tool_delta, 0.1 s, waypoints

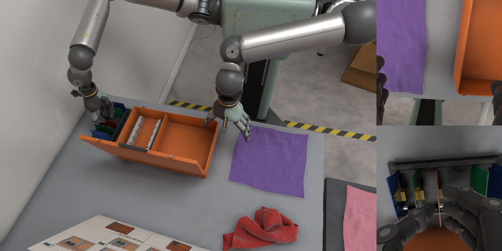R -413 811 605, -1 100 0, 28 1 96, 8, tips 0 -14 145, 23 13 146, 0 12 147, -23 12 147. L 66 741 478, 0 100 0, -96 0 29, 126, tips 0 76 145, 23 -74 147, 0 -74 147, -23 -74 147. Base. Camera 896, -7 83 55, 100 9 0

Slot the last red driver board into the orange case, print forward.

R500500509501500501499t500500500i500500501m500499500r500499500 L500499500500500500500 B500500500
